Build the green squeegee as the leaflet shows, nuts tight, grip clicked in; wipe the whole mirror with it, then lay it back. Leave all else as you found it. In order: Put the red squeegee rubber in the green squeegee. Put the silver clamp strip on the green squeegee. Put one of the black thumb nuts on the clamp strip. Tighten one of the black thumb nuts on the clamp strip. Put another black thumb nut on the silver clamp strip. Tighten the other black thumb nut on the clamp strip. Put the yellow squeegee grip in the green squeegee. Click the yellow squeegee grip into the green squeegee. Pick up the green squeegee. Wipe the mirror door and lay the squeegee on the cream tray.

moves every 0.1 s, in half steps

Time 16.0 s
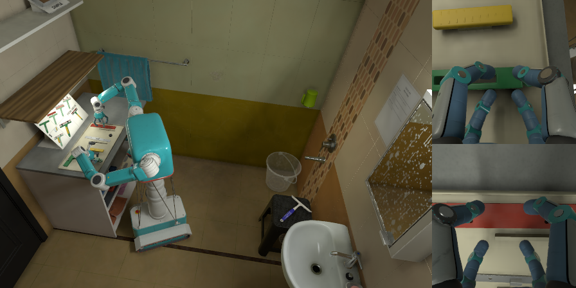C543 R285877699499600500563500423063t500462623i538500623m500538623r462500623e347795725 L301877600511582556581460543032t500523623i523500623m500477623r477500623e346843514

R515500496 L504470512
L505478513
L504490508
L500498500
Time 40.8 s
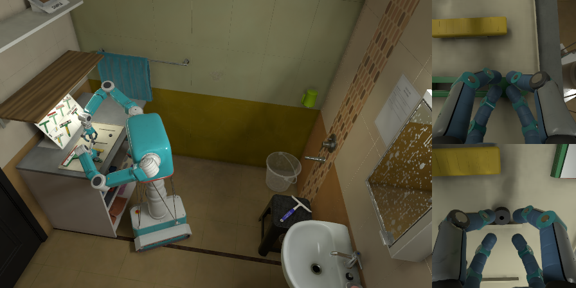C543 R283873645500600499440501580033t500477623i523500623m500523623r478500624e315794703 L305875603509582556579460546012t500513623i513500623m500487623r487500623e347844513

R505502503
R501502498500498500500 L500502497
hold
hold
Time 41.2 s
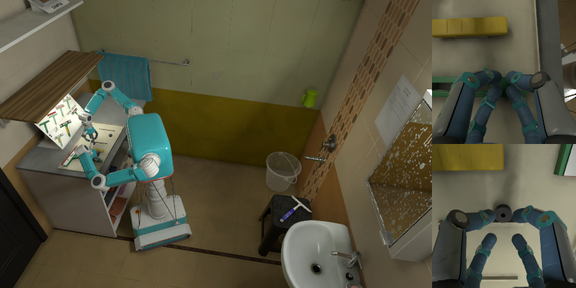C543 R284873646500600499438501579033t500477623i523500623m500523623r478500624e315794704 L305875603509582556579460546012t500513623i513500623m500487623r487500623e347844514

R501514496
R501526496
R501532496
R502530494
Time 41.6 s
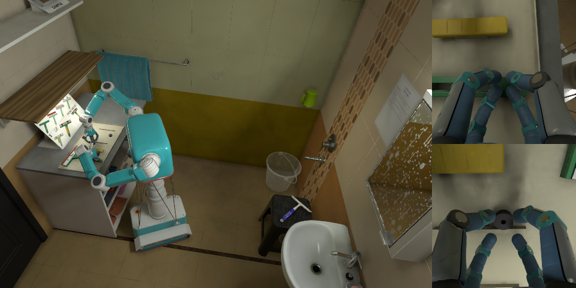C543 R284877646500600499439501579033t500477623i523500623m500523623r478500624e314796703 L305875603509582556579460546012t500513623i513500623m500487623r487500623e347844514

R500522493
R500516490
R499512487
R499508484
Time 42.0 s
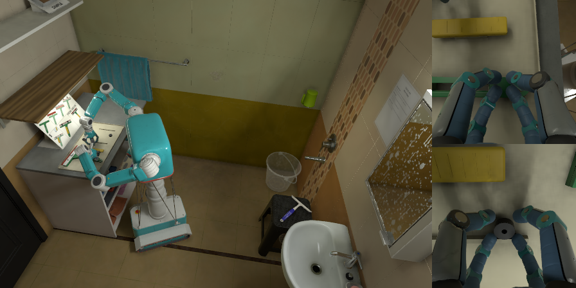C543 R284881644500600499439501579033t500477623i523500623m500523623r477500624e312797701 L305875603509582556579460546012t500513623i513500623m500487623r487500623e347844514

R497506483
R499506484
R500506493
R500506503
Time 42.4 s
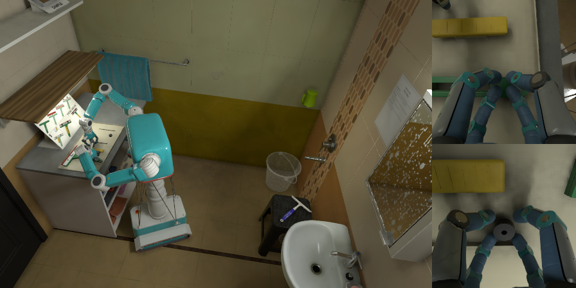C543 R283882642500600499439501579033t500477623i523500623m500523623r477500624e311798700 L305875603509582556579460546012t500513623i513500623m500487623r487500623e347844514

R501506506
R502506501
hold
hold
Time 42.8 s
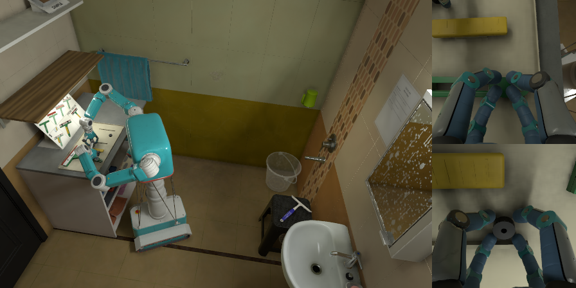C543 R283883643500600499439501579033t500477623i523500623m500523623r478500624e311798700 L305875603509582556579460546012t500513623i513500623m500487623r487500623e347844514

Rt500505500i495500500m500495500r505500500
Ri494500500r506500500
Rt500505500m500494500
Rt500505500i494500500m500494500r507500499
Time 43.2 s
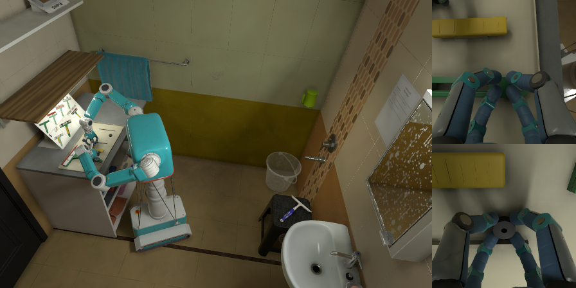C543 R284882643500600499439501579024t500482623i518500624m500519624r481500624e311798700 L305875603509582556579460546012t500513623i513500623m500487623r487500623e347844514

Rt500503499i495500498m500495498r506500498
Rt500507496i489500494m500490494r512500494
Rt500511494i484500491m500484491r517500491
Rt500511494i484500491r517500491
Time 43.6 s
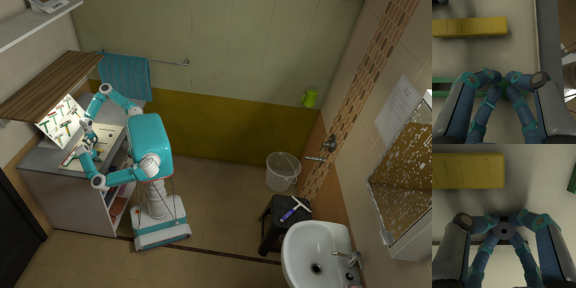C543 R283883643500600499439501579020t500484623i517500623m500517622r483500623e311798700 L305875603509582556579460546012t500513623i513500623m500487623r487500623e347844514

hold
Ri485500492
hold
R500498497
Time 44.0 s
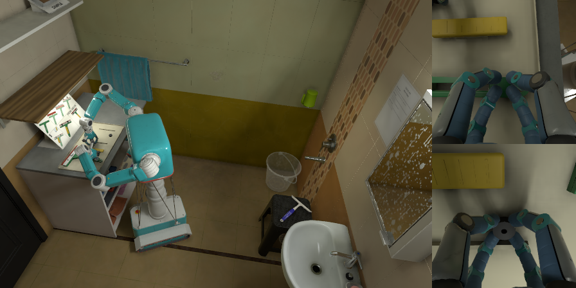C543 R283883643500600499439501579020t500484623i516500623m500517622r483500623e311798700 L305875603509582556579460546012t500513623i513500623m500487623r487500623e347844514

R501486496
R501470496
R499458494
R497456490500498500500
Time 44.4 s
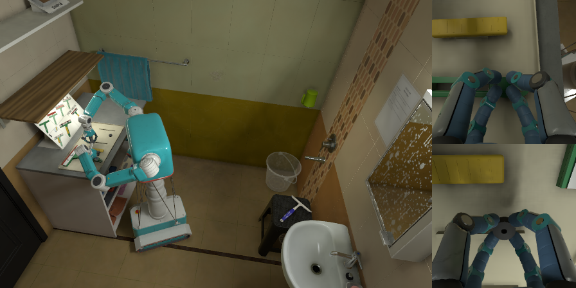C543 R283875643500600499438501579020t500484623i516500623m500517622r483500623e313796701 L305875603509582556579460546012t500513623i513500623m500487623r487500623e347844514

R491468481501492498500
R483480468501486498500
R472490450502478501500
R464498437500472500500e472504460
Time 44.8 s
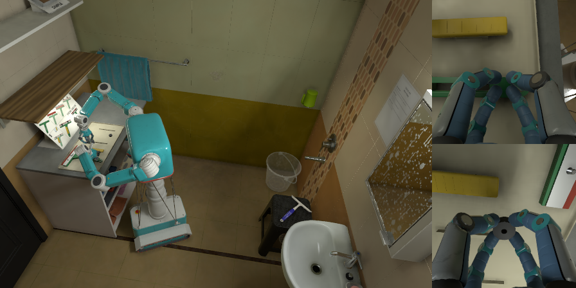C543 R279871635500600500429500570020t500484623i516500623m500517622r483500623e310795696 L305875603509582556579460546012t500513623i513500623m500487623r487500623e347844514

R461502431500468500500
R459502429500468500500
R459504429500468500500
R458502428500466500500
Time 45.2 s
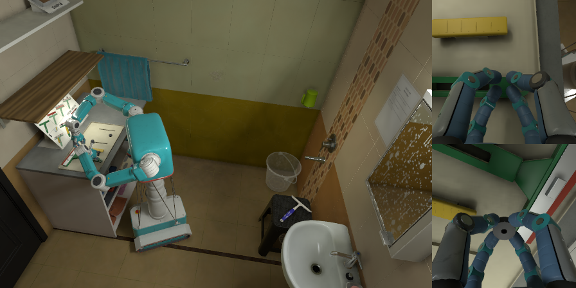C543 R271871622500600500415501553020t500484623i516500623m500517622r483500623e302796682 L305875603509582556579460546012t500513623i513500623m500487623r487500623e347844514

R459502429500466500500
R459502429499468502500
R460502432500468503500
R461502433502468501500
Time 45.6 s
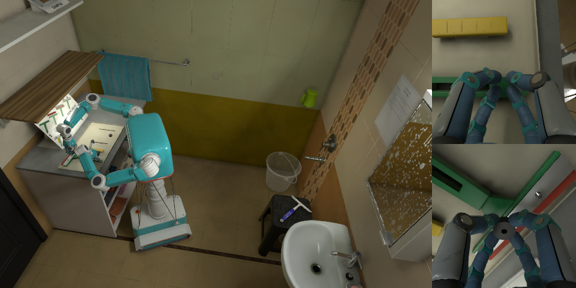C543 R262871607500600500405500531020t500484623i516500623m500517622r483500623e296800666 L305875603509582556579460546012t500513623i513500623m500487623r487500623e347844514

R466502441500472500500
R472502450500478500500
R481502464500484500500
R487502476499484502500
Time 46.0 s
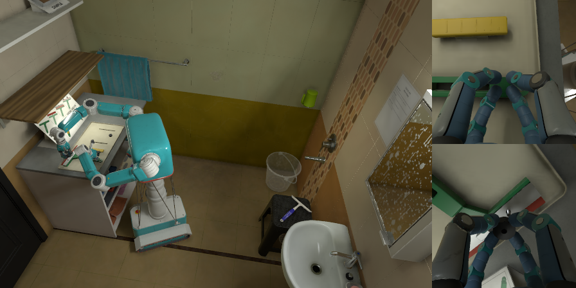C543 R256871596501600500401501512020t500484623i516500623m500517622r483500623e295804654 L305875602509582556579460546012t500513623i513500623m500487623r487500623e347844514

R492502487499468502500
R496502495500448500500
R500502497500438500500
R500502497500442500500e501498520
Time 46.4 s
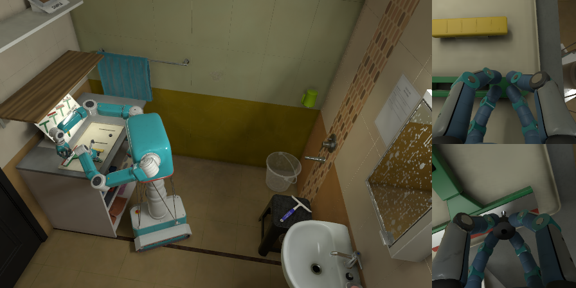C543 R255871595500600499403500474020t500484623i516500623m500517622r483500623e295805652 L305875603509582556579460546012t500513623i513500623m500487623r487500623e347844514

R501500498502462501500
hold
hold
hold
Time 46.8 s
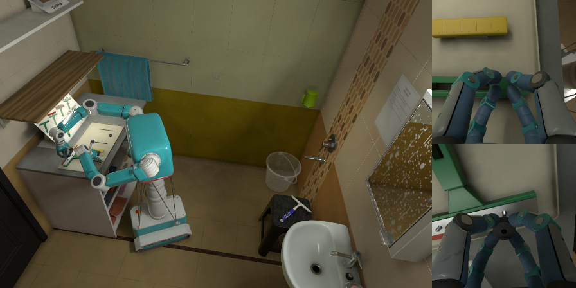C543 R255871596500600500407500464020t500484623i516500623m500517622r483500623e295804652 L305875603509582556579460546012t500513623i513500623m500487623r487500623e347844514

R500514497 L501504498
R500526497 L502506497
R500530497 L502506497
R500524497
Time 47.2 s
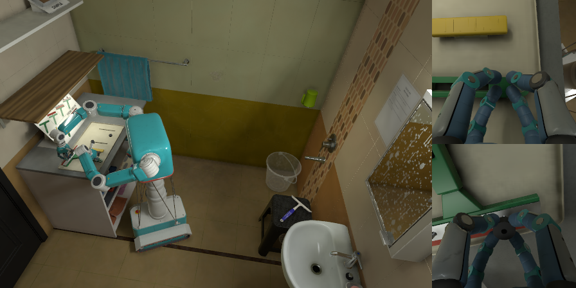C543 R255876595500600500407500464020t500484623i516500623m500517622r483500623e295806652 L305876603509582556579460546012t500513623i513500623m500487623r487500623e347845514

R500516497
R500510497
R501506496
R502506497
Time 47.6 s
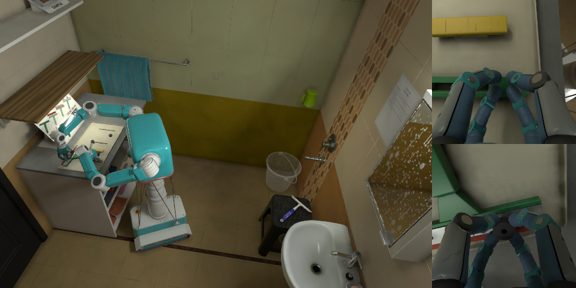C543 R255877595500600500407500464020t500484623i516500623m500517622r483500623e295808651 L305876603509582556579460546012t500513623i513500623m500487623r487500623e347845514

R501506498
R500506500
R498506499
R500506497
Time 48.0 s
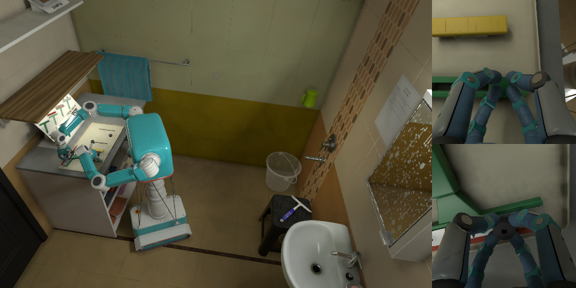C543 R255878596500600500407500464020t500484622i517500623m500517622r483500623e294808652 L305876603509582556579460546012t500513623i513500623m500487623r487500623e347845514

hold
hold
R500504497498544499500t500516491i477500487m500477487r524500485 L499510502
R500504497498590499500t500520488i472500482m500472482r530500480 L498518503
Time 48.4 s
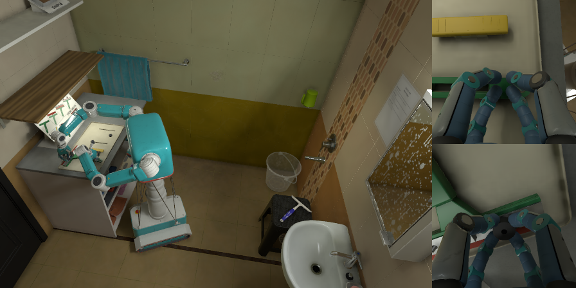C543 R255878596500600499401500486020t500484622i516500622m500517622r483500623e294808652 L305877603509582556579460546012t500513623i513500623m500487623r487500623e347845514

R500502497500608500500t500520487i472500481m500471481r530500479 L499518502
R500502497500608500500 L500514497
R500502497500608500500r529500480 L501510498
R500502497500610500500
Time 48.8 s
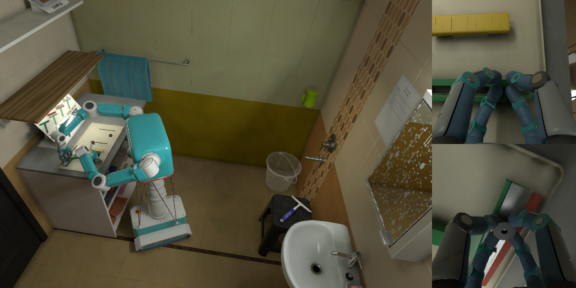C543 R255879596500600500415500553019t500485622i516500622m500517622r484500622e295807651 L304879603509582557579460546011t500513623i513500623m500488622r489500622e347846515

R500502497500610500500 Lm500498501r498500501
R500502497500610500500e501490513
R500502497500608500500 Lm500497502r497500502
R500502497500608500500 Lr496500502
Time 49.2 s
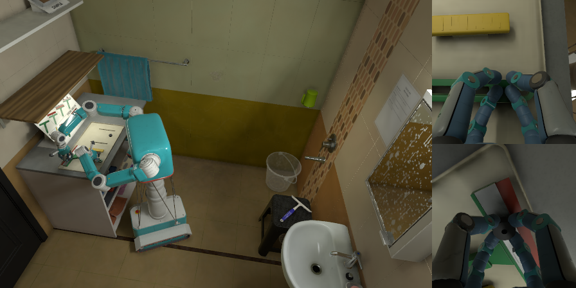C543 R255879596500600500481500598019t500485622i516500622m500517622r484500622e295805650 L304879604509582557579460546010t500513623i513500623m500489622r489500622e347846515

R501502498499608502500 Lm500496502
R502502497499608502500 Lr495500502
R502502497500608500500 L502506497m500495502
R501502496498610499500
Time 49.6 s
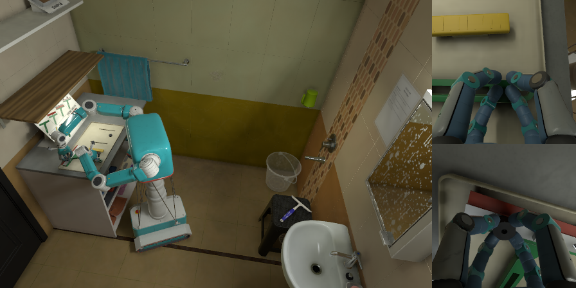C543 R255879596499600500566500575019t500484622i516500622m500517622r484500622e295803649 L304879604509582557579460546010t500513623i513500623m500489622r489500622e347846515

R501502496498610499500e500490510 Lm500494502r494500503
R502502497500608500500
R502502497500608500500 Lm500494503
R501502498500610500500 Lr494500503
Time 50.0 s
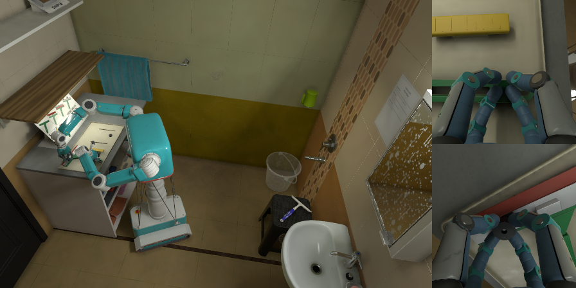C543 R255879595499600500600501504019t500484622i516500622m500517622r484500622e296800647 L304878604509582557579460546011t500513623i513500623m500488623r488500623e347846515

R500502497500608500500 Lm500494503r493500503
R500502497500608500500
R500502497498608499500e503486510
R500502497500610500500
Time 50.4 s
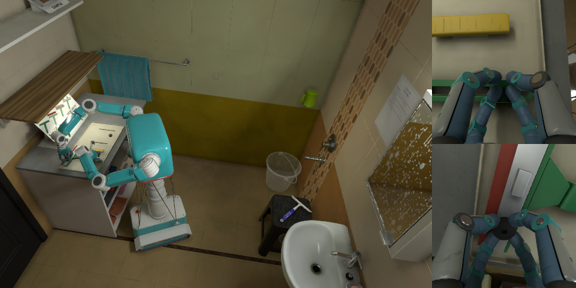C543 R255879596500600500579500438019t500484622i516500622m500517622r484500622e297797645 L304878604509582557579460546011t500513623i513500623m500488623r488500623e347846515

R501502496500610500500 Lm500493503r492500503
R501502496500608500500
R500502497500608500500
R500502497500602500500
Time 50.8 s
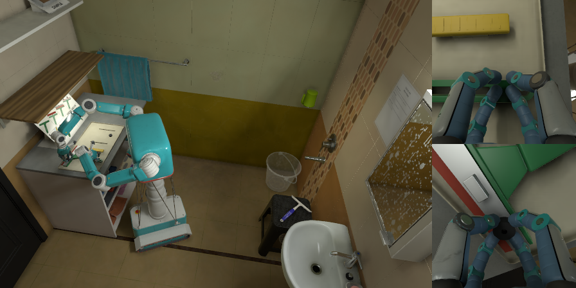C543 R255879595500600500500500400019t500484622i516500622m500517622r484500622e298794642 L304878604509582557579460546012t500513623i513500623m500488623r488500623e347846515

R500502497500564500500 Lr492500503
R500502497500524500500
Lm500493503r491500503
hold
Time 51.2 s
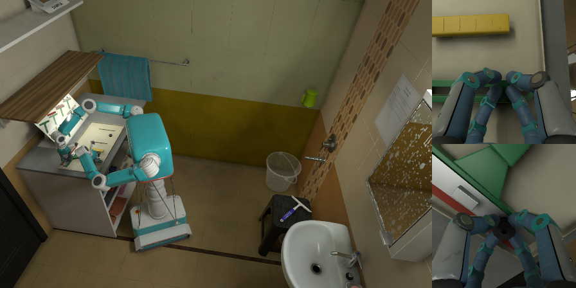C543 R255879595500600500480500402019t500484622i516500622m500517622r484500622e298793642 L304878604509582557579460546012t500513623i513500623m500487623r488500623e347846515

Rt500515492i478500487m500478487r523500487 Lm500492503
R500498497t500505498i492500497m500492497r508500497
R500496497t500499500i501500500m500501500r499500500
Rt500498500i502500500m500502500r498500500 Lr491500503
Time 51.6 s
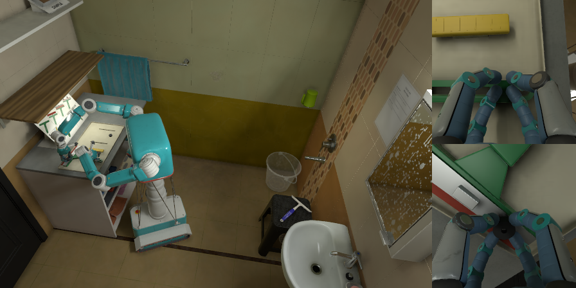C543 R255878595500600500480500402022t500483623i517500623m500518623r482500623e298793642 L304878604509582557579460546012t500513623i513500623m500487623r487500623e347846515

R500498497500492500500t500497499i503500499m500503499r498500499
R498500499500456500500t500497499i503500499m500503499r497500499
R498502499500416500500t500495500i505500500m500504500r495500500
R498504499501398498500t500496501m500504501 Lm500492502
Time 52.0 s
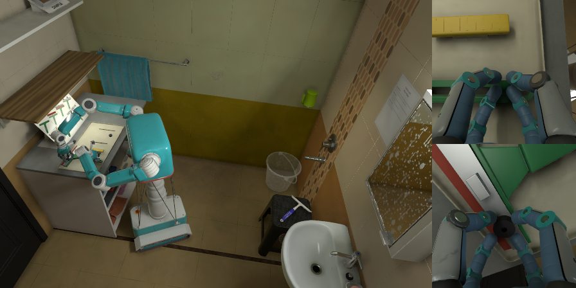C543 R255878596500600500522500402031t500478622i522500622m500522622r478500623e298794643 L304878604509582557579460546012t500513623i513500623m500487623r487500623e347845515

R500504497502394501500t500497501
R500504497502394501500i502500501
R500502497500394500500
R498504499501394498500
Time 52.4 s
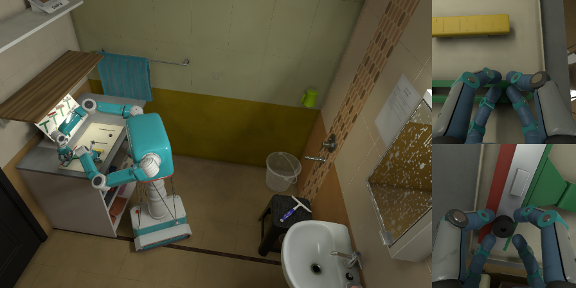C543 R255878595500600500585500447034t500476623i524500623m500524623r476500623e297797646 L304878604509582557579460546013t500513623i513500623m500486623r487500623e347845515

R498504499500394500500t500499500
R500504497500394500500e496510527 Lm500494503
R500502497502394501500
R500502497502396501500
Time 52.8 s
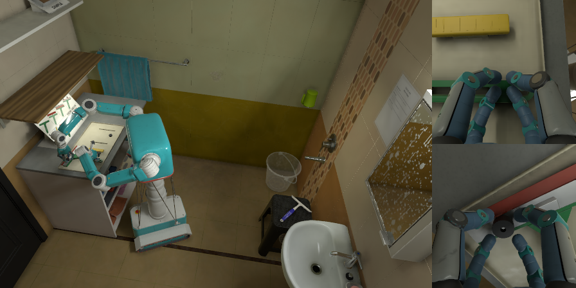C543 R255878595499600500597501523035t500475623i524500623m500524623r476500623e296799647 L304878604508582557579460546013t500513623i513500623m500486623r486500623e347846515

R498504499500394500500
R498504499501394498500
R500502497501394498500 Lr493500503
R500502497500394500500 Lm500495503
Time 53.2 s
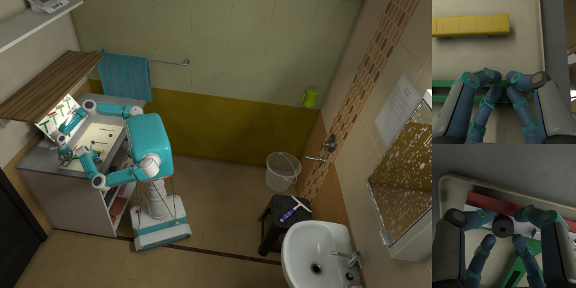C543 R255878596500600500560500580035t500475623i524500623m500524623r476500623e295802649 L304878604508582557579460546013t500513623i513500623m500486623r486500623e347846515

R500504497500394500500
R500504497500392500500
R500504497500394500500 Lr493500503
R500502497500394500500e498506523
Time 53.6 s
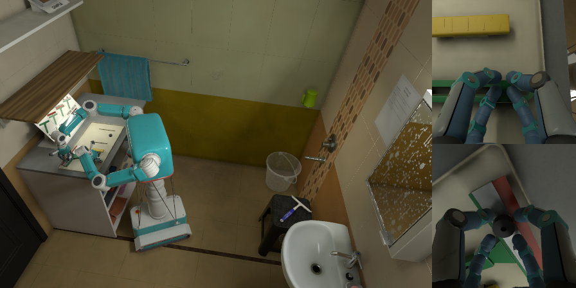C543 R255878596500600499476501597035t500475623i524500623m500524623r476500623e295805651 L304878604508582557579460546013t500513623i513500623m500486624r486500623e347846515

R500502497502394501500
R498504496502394501500 Lr494500503
R500506497501394498500 Lm500495502
R498502499501394498500
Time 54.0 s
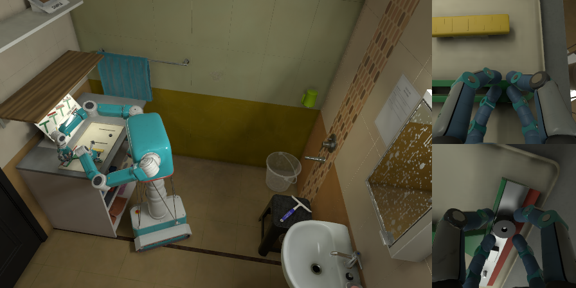C543 R255878595500600500419500559035t500475623i524500623m500524623r476500623e295807651 L304878604508582557579460546013t500513623i513500623m500486624r486500623e347845515

R498502499500394500500
R500502497500394500500
R500504497500392500500
R500504497501394498500
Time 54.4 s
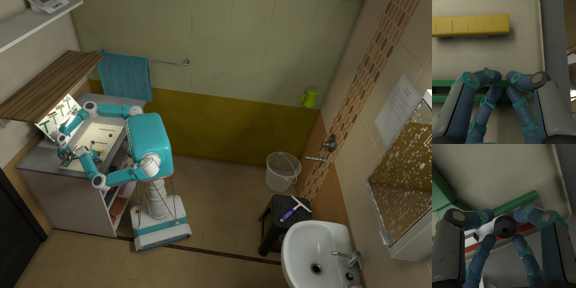C543 R255878595500600499401500484035t500475623i524500623m500524623r476500623e294809652 L304878604509582557579460546013t500513623i513500623m500486624r486500624e347845515

R498504499503402500500
R498502496500438500500 Lm500495501r494500502
R500502497500478500500
R500502497500496500500 Lm500496501
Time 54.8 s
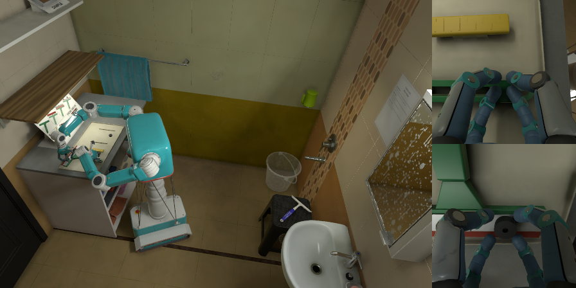C543 R255878596500600500420500440035t500475623i524500623m500524623r476500623e294810652 L304878604509582557579460546013t500513623i513500623m500486623r487500623e347845515

Rt500504500i495500500m500496500r504500500
Rt500510500m500495500r505500500 Lr494500503
Ri494500500r505500500
Rt500505500i494500500m500495500r505500500
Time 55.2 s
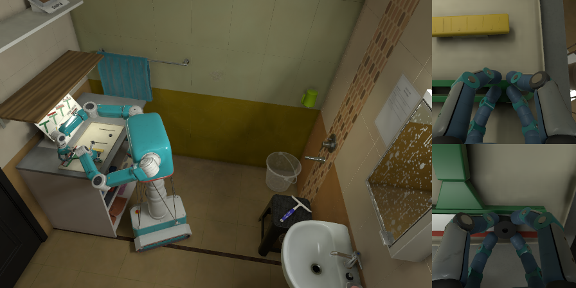C543 R255878595500600500420500440024t500483623i520500624m500520623r480500623e294810652 L304878604509582557579460546013t500513623i513500623m500486623r487500623e347845515

Rt500499500i494500500m500495500r505500500
Rt500504498i494500497m500494498r505500498
Rt500513493i482500490m500483491r516500491 Lm500497502
Rt500521488i473500482m500473483r526500483
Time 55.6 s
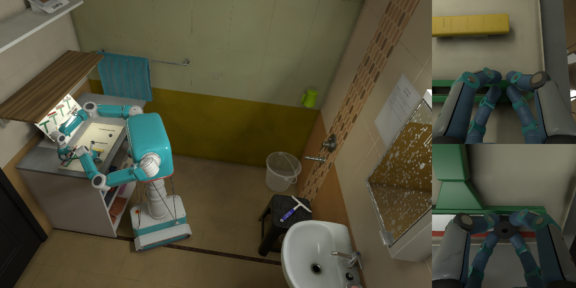C543 R255878595500600500420500440021t500484622i517500623m500518623r483500622e294810652 L304878604509582557579460546013t500513623i513500623m500486623r487500623e347845515

R498502499500508500500t500521488i472500481m500472481r527500482
R498502499500546500500t500521488i471500481m500471481r527500482e501492520 Lr494500502
R498502499500586500500i471500481m500471481
R498502496500604500500
